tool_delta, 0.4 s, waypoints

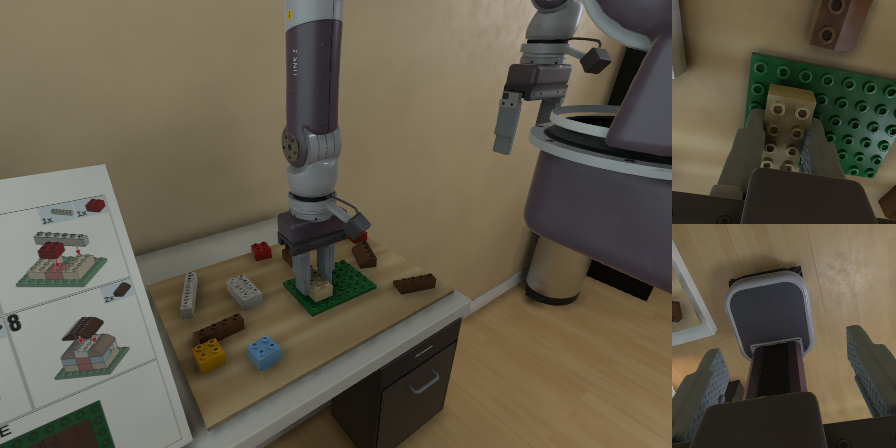R 322 150 613, 0 100 0, 86 0 51, 94. L -32 343 476, 0 100 0, 82 0 57, 31. Base. Camera 379, 0 45 89, 100 -1 0

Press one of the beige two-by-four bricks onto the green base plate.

R503499500500500500500 L500500492500499500483 B500500500
